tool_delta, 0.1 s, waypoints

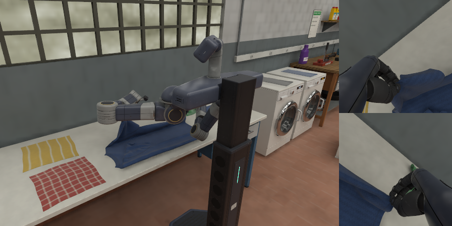R 115 726 1651, -14 97 18, -60 -23 76, 0, tips 17 48 121, 21 59 126, 4 54 125, -12 49 122, -28 51 109. L -278 629 1353, -9 99 11, 62 14 -78, 0, tips 15 -48 121, 17 -60 126, 4 -56 125, -13 -51 122, -27 -53 109. Base. Camera 1611, 0 40 92, 100 0 0

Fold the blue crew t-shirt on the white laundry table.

R499500501501500500500t502523487i499478491m500492495r500500500l500500500 L500500500500500500500t504475486i503521492m501508496r500500500l500500500 B501500500
